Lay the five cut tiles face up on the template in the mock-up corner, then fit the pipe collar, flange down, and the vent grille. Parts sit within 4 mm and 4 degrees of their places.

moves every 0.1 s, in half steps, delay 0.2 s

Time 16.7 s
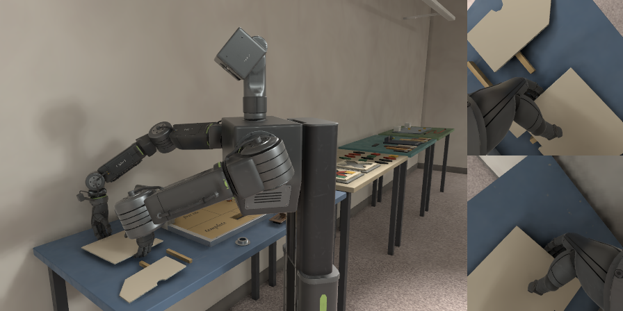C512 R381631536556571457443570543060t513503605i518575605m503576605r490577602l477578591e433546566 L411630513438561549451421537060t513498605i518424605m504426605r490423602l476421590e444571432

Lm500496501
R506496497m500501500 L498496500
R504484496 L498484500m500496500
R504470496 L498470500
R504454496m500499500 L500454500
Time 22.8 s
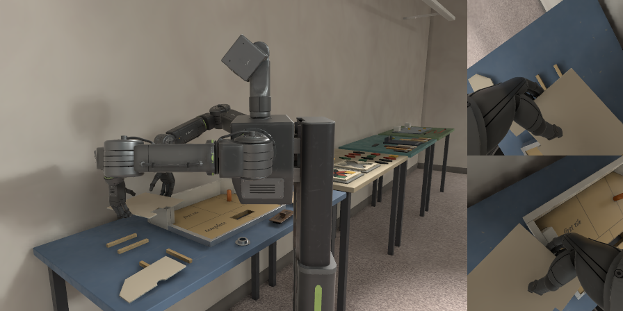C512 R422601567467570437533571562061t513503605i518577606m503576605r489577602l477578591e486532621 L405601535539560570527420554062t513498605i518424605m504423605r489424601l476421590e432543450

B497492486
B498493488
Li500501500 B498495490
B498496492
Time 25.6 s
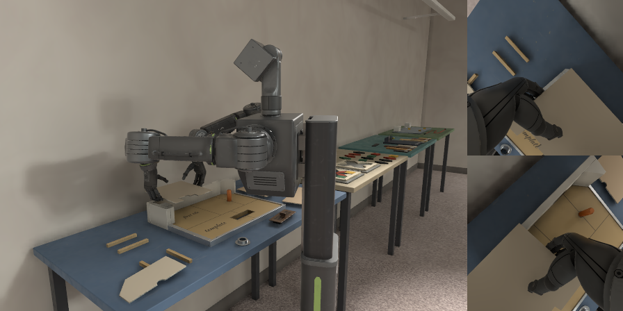C512 R449601603455570445545571554061t513503605i518576605m503576605r489577602l477578591e523532643 L425600576553560560538420547062t513498605i517424605m504423605r489423602l476421590e434543488

Rr501499500 Lr500501500 B498494489
B498493487
Li500501500r500501501 B497492486
Li501501500 B497492484
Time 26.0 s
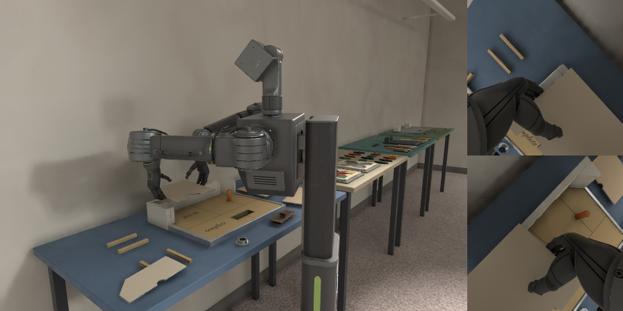C512 R453601607453570447547571553061t513503605i518576605m503576605r490577602l477578591e528532645 L428600581554560559539420546062t513498605i517423605m504423605r490423601l476421590e434543492

B497491483
Rr500499499 B496491483
B496491483
Ri500500501r499500500 B497491483
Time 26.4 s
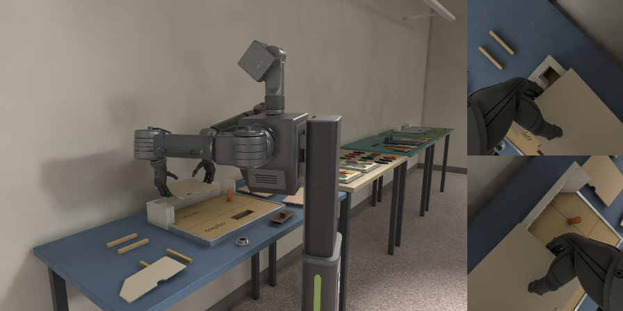C512 R459601615451570449549571550061t513503605i518576605m503576605r490577602l477578591e536532648 L433601589557560556541420544062t513498605i518423605m504423605r490423602l476421590e435543500

Li500501500 B497492484
B497493487
B498494489
Ri499498500 Lr499501500 B498495491
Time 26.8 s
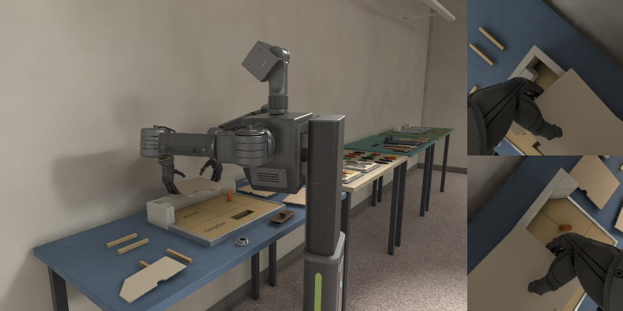C512 R467601621448570451552571548062t513503605i518578606m503576605r489577602l477578591e545532651 L440601597559560553543420542062t513498605i518424605m504423605r490423602l476421590e438543508

Ri499497500r500499500 B499496493
B499498496
Lr500501500
B499499498
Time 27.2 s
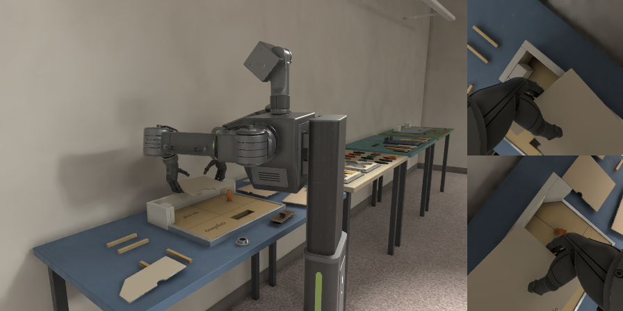C512 R470601624447570452553571547061t513503605i517577606m503576605r489577602l477578591e550532653 L443601601561560552544420541062t513498605i518424605m504423605r489423602l476421590e439543513

Ri501498499 B499497495
B499496492
B498495490
Rr501499500 B498493488
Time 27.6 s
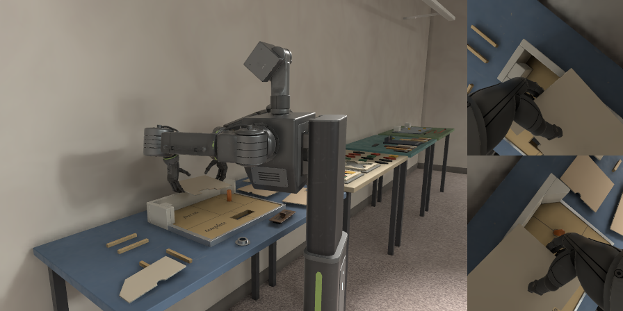C512 R472601626447571453553571546061t513503605i517576605m503576605r489577602l477578591e552532653 L444601602561560551545420540062t513498605i518424605m504423605r489423602l476421590e439543514

B497492486
Ri500500501 Lr501502500 B497492484
Li499501501 B496491483
B497491483
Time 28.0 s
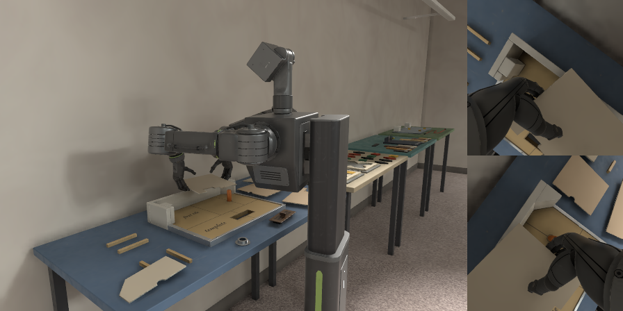C512 R478601631445570455555571544061t513503605i518575605m503576605r490577602l477578591e559532655 L450601608563560549546420539062t513498605i518424605m504423605r489423602l476421590e441543520

B497491483
Rr499499500 Li500501500r500501500 B497491483
B496491484
B497492486
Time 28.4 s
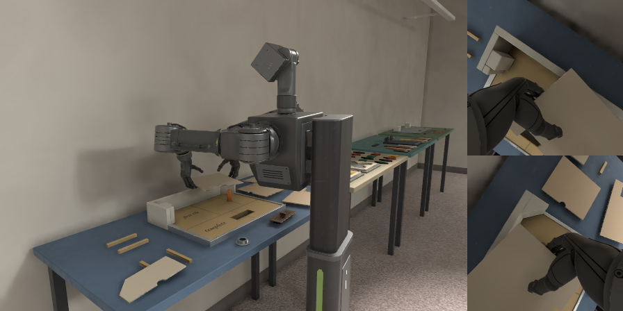C512 R487601637443570458557571541061t513503605i518577605m503576605r490577602l477578591e568532657 L457601616565560546548420536062t513498605i517423606m504423605r490424602l476421590e444543528

B498494488
Li500502500 B498495490
Ri499498500 B498496492
B499497495
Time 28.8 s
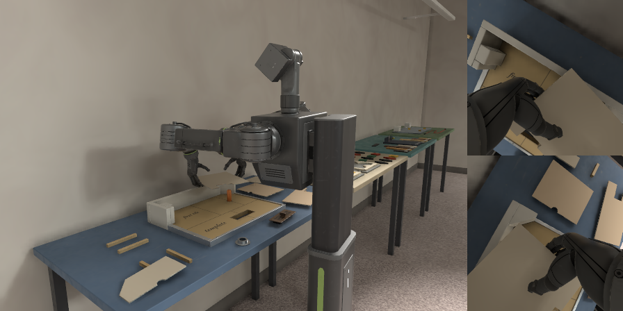C512 R494601642441570460559571539061t513503605i518577605m503576605r489577602l477578591e576532659 L463600622567560543550420534062t513498605i517423606m504423605r490423602l476421590e447543535

Lr499500500
B500499498
Rr501499501 B499498496
Li500501500 B498496492
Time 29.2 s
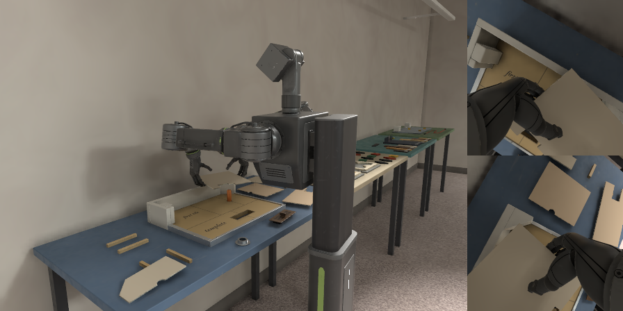C512 R496601643441570461559571538061t513503605i517576605m503576605r489577602l477578591e579532659 L465601624568560542550420534062t513498605i517424606m504423605r489423602l476421590e448543537

Ri501499500 B498494489
Rr500498500 Li501500500 B498493487
Li501500500r501501500 B497492485
B496491484
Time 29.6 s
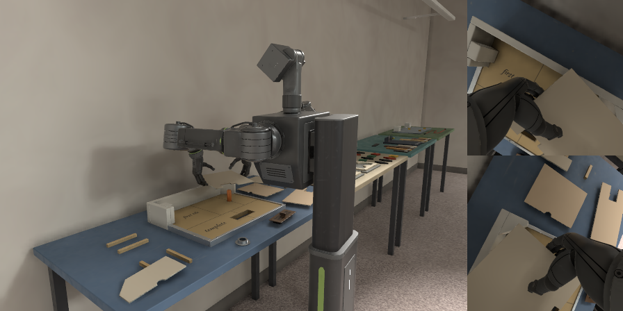C512 R501601645440570462560571537061t513503605i517576605m503576605r490577603l477578591e583532659 L469600627569560540551420532062t513498605i517424605m504423605r489423602l476421590e450543541

Rr500499499 B496491483
B497492484
B497492484
B497493486
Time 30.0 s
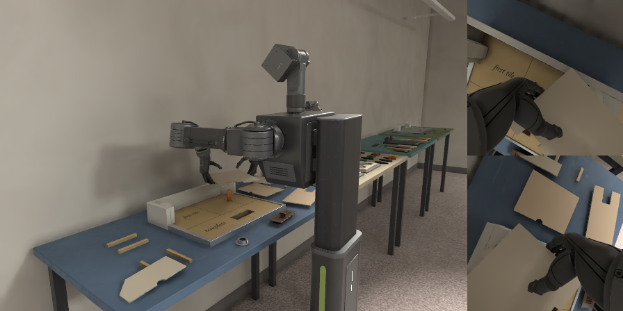C512 R510601650438570465562571534061t513503605i518576605m503576605r490576602l477578591e593532660 L477601633571560537552420530062t513498605i518423605m504423605r490423602l476421590e454543548

Li499501500r500502501 B498494489
B499495492
Lr499502500 B499497495
hold
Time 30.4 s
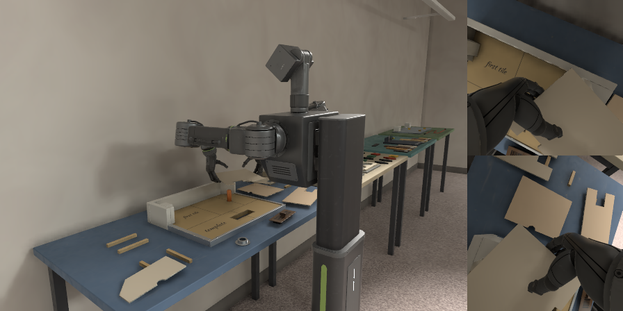C512 R517601654437570468563571532061t513503605i518576605m503576605r490576602l477578591e600532660 L484601638572560534553420528062t513498605i518423605m504423605r490423602l476421590e457543554

Rr500500501
Ri499500500 Lr500501500
Li500501500
hold
